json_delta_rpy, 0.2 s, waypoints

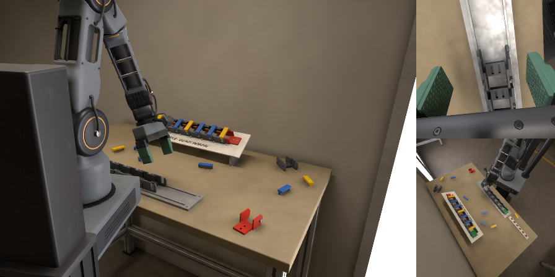R 295 -122 125, -16 -35 -92, -93 38 1, 88. Base. Camera -558 -397 489, 94 13 -33, 15 -99 3

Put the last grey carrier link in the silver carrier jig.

{"arm": {"position": {"x": 11.8, "y": -22.9, "z": -3.1}, "rotation": {"roll": 1.1, "pitch": 1.3, "yaw": 0.7}, "grip": 1.00}}
